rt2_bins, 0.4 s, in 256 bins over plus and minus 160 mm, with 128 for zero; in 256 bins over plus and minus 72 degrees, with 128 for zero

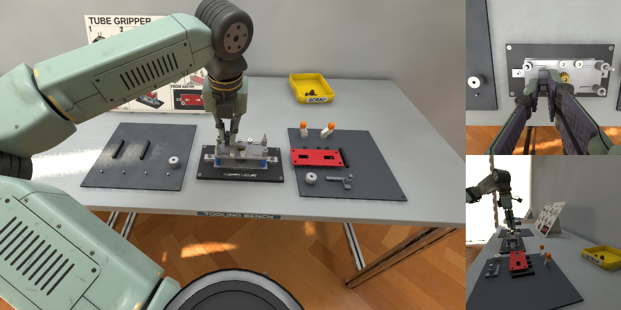R 633 18 967, 15 0 -99, -4 -100 0, 11. Base. Camera 236 1 1319, 68 1 -73, 1 -100 0

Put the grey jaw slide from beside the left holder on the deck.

0 128 128 124 127 128 127 239 128 128 128
